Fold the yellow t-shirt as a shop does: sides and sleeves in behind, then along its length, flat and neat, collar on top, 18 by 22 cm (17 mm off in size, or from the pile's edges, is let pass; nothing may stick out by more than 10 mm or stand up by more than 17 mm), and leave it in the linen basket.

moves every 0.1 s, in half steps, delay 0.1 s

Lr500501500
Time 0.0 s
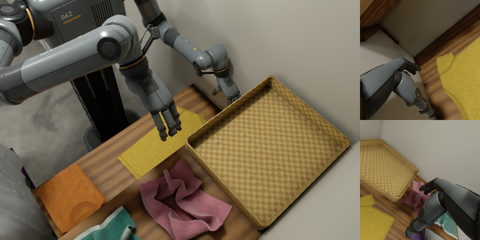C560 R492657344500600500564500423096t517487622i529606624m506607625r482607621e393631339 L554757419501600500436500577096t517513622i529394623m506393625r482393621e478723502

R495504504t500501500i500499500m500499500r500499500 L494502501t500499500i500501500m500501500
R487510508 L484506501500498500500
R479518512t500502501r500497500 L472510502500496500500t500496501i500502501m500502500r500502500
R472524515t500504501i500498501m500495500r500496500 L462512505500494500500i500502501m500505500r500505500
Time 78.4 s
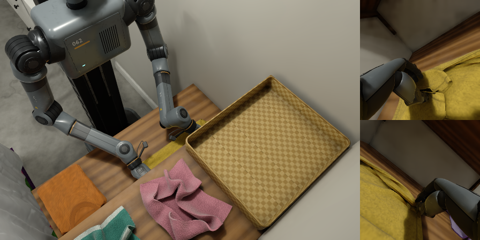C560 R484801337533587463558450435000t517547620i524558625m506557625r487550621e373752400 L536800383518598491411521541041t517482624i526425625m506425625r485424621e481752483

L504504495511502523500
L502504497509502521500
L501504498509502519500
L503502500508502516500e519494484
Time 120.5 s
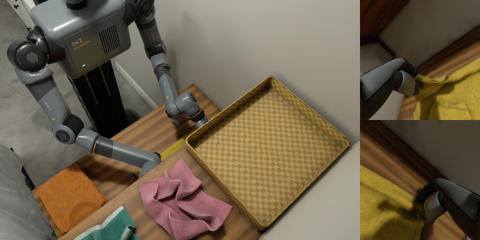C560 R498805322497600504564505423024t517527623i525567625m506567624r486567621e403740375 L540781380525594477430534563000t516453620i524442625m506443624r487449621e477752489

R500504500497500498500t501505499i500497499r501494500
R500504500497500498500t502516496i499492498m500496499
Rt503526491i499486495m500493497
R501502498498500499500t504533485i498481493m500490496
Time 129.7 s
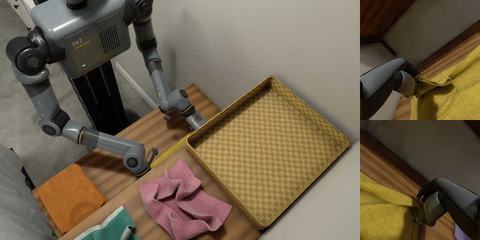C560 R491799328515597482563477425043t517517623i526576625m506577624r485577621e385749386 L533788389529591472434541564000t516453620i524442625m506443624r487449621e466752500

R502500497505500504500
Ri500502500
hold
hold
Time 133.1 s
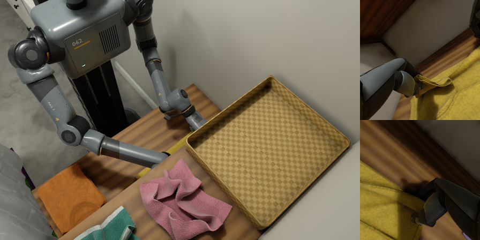C560 R494802330474592531559540430045t517516623i526577625m506578624r485575621e411733370 L533788389529591472434541564000t516453620i524442625m506443624r487449621e466752500

R500500500508500506500t500507500i500496500m500499500r500496500
R500496500509500509500t500503500i500497500m500496499r500498500
R500492500507500507500t500506499i500496499m500497499r500496500
R500490500503500502500t501515497i499491498m500494499r500496500
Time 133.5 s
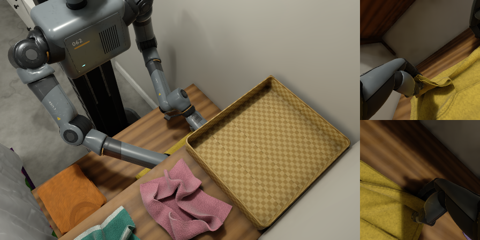C560 R494801331470589535557546432038t517520623i526573625m506576624r485573621e415730370 L533788388529591472434541564000t516453620i524442625m506443624r487449621e466752500

R499490502498500496500t500503500i500497500m500496500r500498500
R497490500494500495500t500501501i500498501m500496500r500497500
R497490500492500494500t499498502i500499501m500496501r500497500
R499490502492500494500i500496500m500496500r500495500
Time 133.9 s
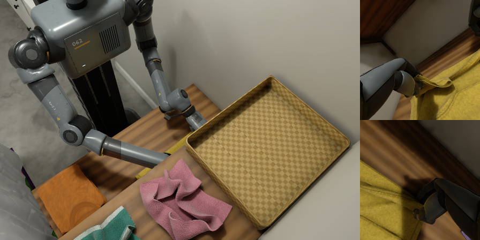C560 R494799331472590533558543431028t517526623i526569625m506571624r485569621e412732369 L533788389529591472434541564000t516453620i524442625m506443624r487449621e466752500

R500492500491500491500t500503500i500495500m500495500r500496500
R498492499491500491500t500504500i500495500m500495500r500495500
R498494499490500493500t500504500m500495500
R502494501492500494500t500503499m500499499r500496500
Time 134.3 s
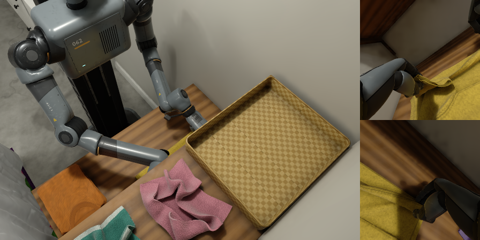C560 R494798330477594527560535428019t517529624i525563625m506565625r486564621e407735370 L533788389529591472434541564000t516453620i524442625m506443624r487449621e466752500

Rt501511497i499493498m500497499r500495500
Rt500501500i500499500m500498500r500501500
Rt500504499i500497499r500497500
Rt501509497i500495498m500497499
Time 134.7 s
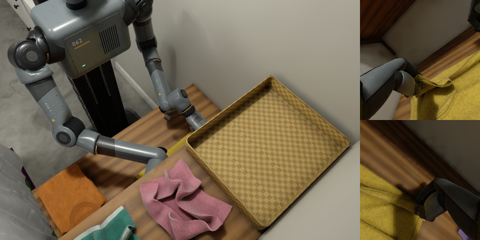C560 R495797331479595525561532427009t517535622i525559624m506562624r486561621e406736370 L533788389529591472434541564000t516453620i524442625m506443624r487449621e466752500

Rt500496501i500504501m500501501r500503500
R498498499502500501500t499491502i501507502m500504501r499506500
R497496498505500504500t499491503i501506502m500502501r500504500
R498496496508500506500t500492501i501507500m500505500r499506500
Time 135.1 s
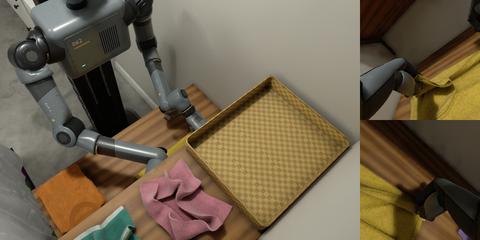C560 R494797330479594525561533428015t517532623i525563625m506564625r486563621e406735370 L533788389529591472434541564000t516453620i524442625m506443624r487449621e466752500

R499500494510500507500t500498500i500502500m500501500r500502500
R498506496509500509500t500495500i500505500m500505500r500505500
R497510500509500509500t500498500i500502500m500502500r500502500
R496510505506500505500t500495500i500505500m500505500r500505500
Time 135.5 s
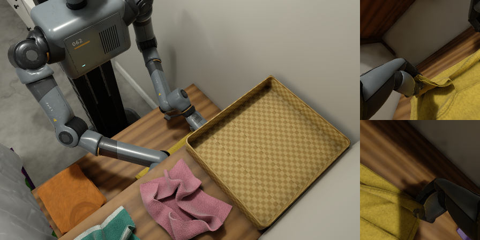C560 R494798330473591532558541430024t517527624i525567625m506567625r486568621e411732369 L533788388529591472434541564000t516453620i524442625m506443624r487449621e466752500

R494510505505500504500t500494500i500505500m500505500r500505500
R493508507
R491504509
R489502512
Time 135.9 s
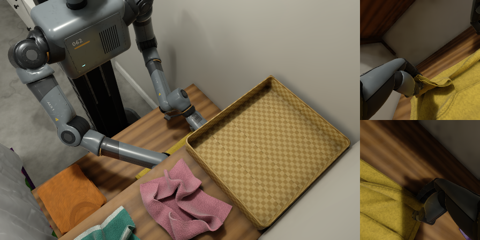C560 R493799331471589535557545432034t517522624i526572625m506572625r485572621e411732369 L533788389529591472434541564000t516453620i524442625m506443624r487449621e466752500

R487500515
R487498515
R486500517e478508499
R487500518e478508499
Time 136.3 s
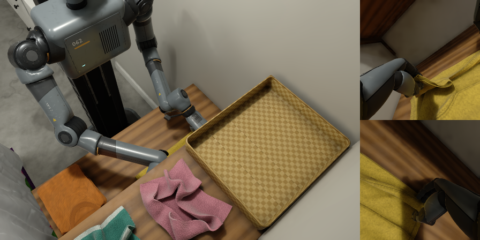C560 R490799334471589534557545431036t517520624i526573625m506573625r485573621e406735370 L533788389529591472434541564000t516453620i524442625m506443624r487449621e466752500

R484500518
R484500518
R484500518
R486500517
